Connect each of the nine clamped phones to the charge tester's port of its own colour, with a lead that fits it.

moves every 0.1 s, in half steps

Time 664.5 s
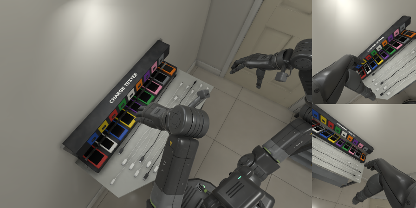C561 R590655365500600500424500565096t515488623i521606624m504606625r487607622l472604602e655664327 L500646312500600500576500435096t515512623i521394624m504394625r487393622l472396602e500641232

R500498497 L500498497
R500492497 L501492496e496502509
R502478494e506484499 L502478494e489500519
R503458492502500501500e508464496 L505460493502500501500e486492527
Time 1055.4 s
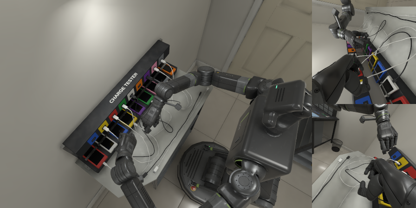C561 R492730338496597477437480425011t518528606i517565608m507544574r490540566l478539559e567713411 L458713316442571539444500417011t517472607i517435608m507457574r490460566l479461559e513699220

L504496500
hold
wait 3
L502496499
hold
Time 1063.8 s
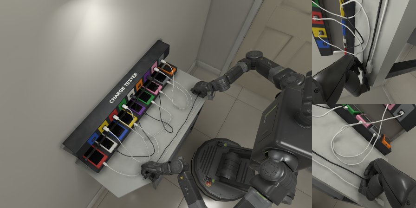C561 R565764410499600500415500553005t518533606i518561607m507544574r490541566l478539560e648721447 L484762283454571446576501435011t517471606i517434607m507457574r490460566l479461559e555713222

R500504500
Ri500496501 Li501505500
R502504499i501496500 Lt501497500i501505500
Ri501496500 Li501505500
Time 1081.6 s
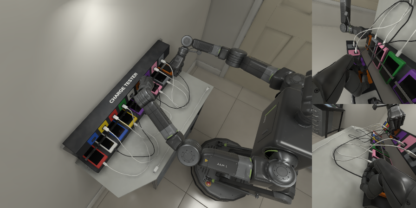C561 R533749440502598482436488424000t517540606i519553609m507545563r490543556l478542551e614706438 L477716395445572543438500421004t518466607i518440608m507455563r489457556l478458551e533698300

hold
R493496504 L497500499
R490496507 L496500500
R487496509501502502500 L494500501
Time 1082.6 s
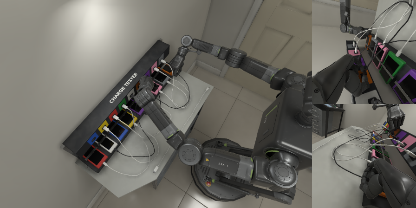C561 R532749441502598482436488424000t518540607i519553609m507545563r490543556l478542551e612705437 L477716395445572543438500421004t518466607i518440608m507455563r489457556l478458551e534697301

R489496505 L492502502
R495496503500500500500 L490502503
R497498499 L488502504
R501498497 L487502505
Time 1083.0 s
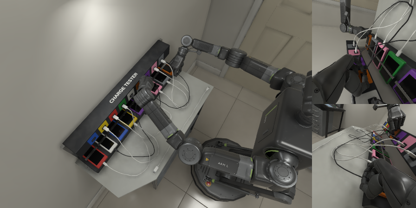C561 R532749441502598482436488424000t518540607i519553609m507545563r490543556l478542551e612705437 L476716395445572543438500421004t519466606i518440608m507455563r489457556l478458551e534697301

R500498496
hold
hold
hold
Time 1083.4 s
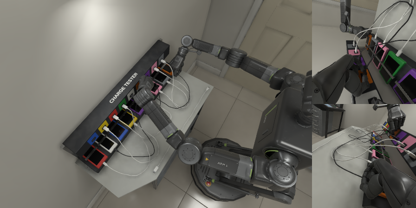C561 R532749440502598482436487424000t518540606i519553609m507545563r490543556l478542551e613706438 L476716395445572543438500421004t519466606i518440608m507455563r489457556l478458551e534697301

L493500499t501480488i504520487
L499500498500500500500t500493497i501508497
Lt500501500i500500501
Li500499500
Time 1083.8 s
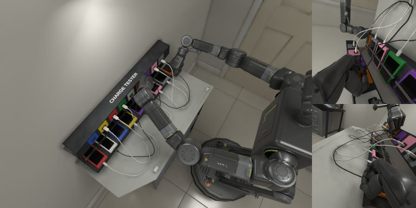C561 R532749440502598482436488424000t518540606i519553609m507545563r490543556l478542551e613706438 L476716395445572543438500422005t519467606i518440609m507455563r489457556l478458551e534697300

Lt500502500i500498500
L503500496t500503500i500497499
L512500492501496502500t499505500i499495499m500500502r500501501l500501501
L520500486501492502500m500501505r501503503e493518459
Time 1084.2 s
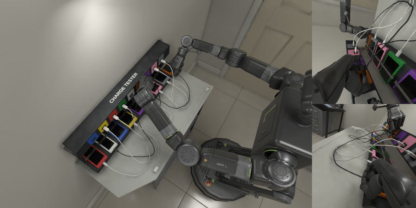C561 R532749440502598482436487424000t518540606i519553609m507545563r490543556l478542551e614706438 L477716395444572542439500421011t519471606i518435608m507455564r490458556l478459551e533698299

L524502481502488504500m500500506r500502506l501502505
L524502481503488501500t499500500i500500501m500500506l500501504
L518500486i500501500m500500506r500500503l501501506
Lm500501505r500500502
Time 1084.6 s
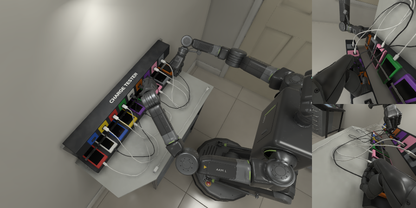C561 R532749440502598482436488424000t518540606i519553609m507545563r490543556l478542551e614706438 L480717392441571539444500417012t518472606i517434608m507456572r490460562l478460557e532701291

Lr500500502l501501503
L502498499r500500502l500500502
Lr500500502
Lr500500502l500500501
Lt500498500i500503500r500500502
Lt500495500i501505500
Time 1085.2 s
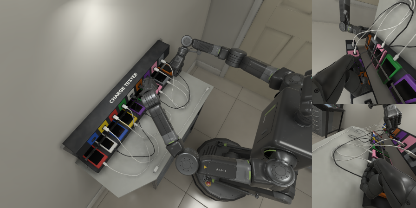C561 R532749440502598482436488424000t518540606i519553609m507545563r490543556l478542551e614706438 L480717392441571539444500417011t518471606i517435608m507456574r490460565l478461560e532702291

L501496497
Li501505500
Li500505500
Lt500499500
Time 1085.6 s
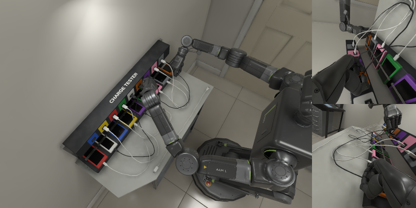C561 R532749440502598482436488424000t518540606i519553609m507545563r490543556l478542551e614706438 L480716392441571539444500417003t518467606i518441608m507456574r490460566l478461560e532701291

Lt500498500i500502500
L499496498t500497500
L497496499t500500499i500502499
L496496502t501494497i502507496m500500498r500500498l500500498
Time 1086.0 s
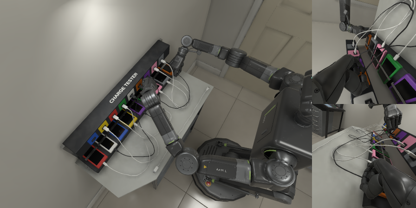C561 R532749440502598482436488424000t518540606i519553609m507545563r490543556l478542551e614706438 L480716392441571539444500417000t518464606i518443608m507456574r490460566l478461560e532701291

L494498501t501489494i502513493m500500497r500500497l501500497
L493498499t502487493i503514492m500500497
L490500498t501490495i501511494m500500497r500500497l501499497
L488500499t500494498i498507497m500500497r500500497
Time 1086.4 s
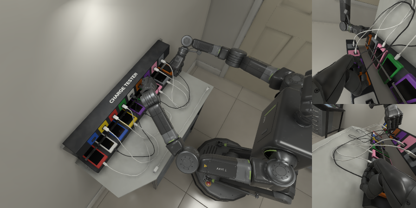C561 R532749440502598482436487424000t518540606i519553609m507545563r490543556l478542551e614706438 L480716393442571540444500417000t518462605i519446607m507456571r490460563l479461557e532701293

L485500501t500495498i501507497m500500497l500500498
L485502501t500497499i501505498m500500497r500500497l500500498
L485502501t499498499i500503499m500500497l500500498
L485502501t499499500i500502500m500500497r500499497l500499498
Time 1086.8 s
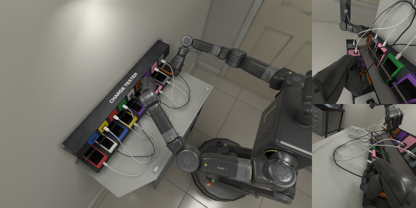C561 R532749440502598482436487424000t518540606i519553609m507545563r490543556l478542551e613706438 L479716393442571540444500417000t520462605i519446606m507456567r490460559l479460554e532700294

hold
Lt498498500i500503500m500499498l500499499
Lt498497499i500504499r500499499l500499499
Lm500499498l500499499
R501498497t504524482i506477480m500500501r500500501 L490502498t499498500i500502500m500500499
R503498496t502511491i503489490m500499505r500499502l501499503 L498498496t500500501i500500501m500501501r500501500l500501501
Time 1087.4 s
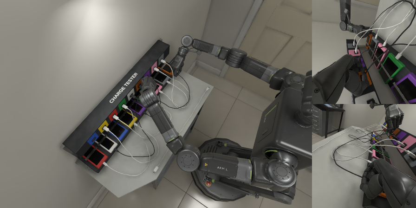C561 R532749440502598482436488424000t518540606i519553609m507545563r490543556l478542551e613706438 L479715393442571540444500417000t520463604i519446606m507455563r490459557l478458552e532700294

Rt500496498i499506497m500498508r500498506l501497505e508498507 L502498495500500500500t500501500i500499500l500501501
R504498496t500489502i499512499m500499507l500498504 L504498496t500502500i500498500
R506486495t500486503i499513500 L506490495t500503500i500497500
R507474492t500490503i499509501m500500502r500500502l500500502 L508476494t500504500i499496500
